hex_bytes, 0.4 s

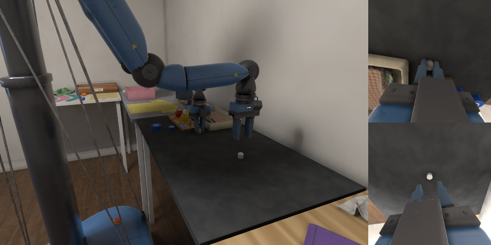R 206 288 703, 0 100 0, 94 0 33, 38. L 71 365 966, 0 100 0, -94 0 -34, 19. Base. Camera 1151, 0 32 95, 100 1 0

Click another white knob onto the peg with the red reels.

8008008008008008009857F580671E800800800FFF800800800
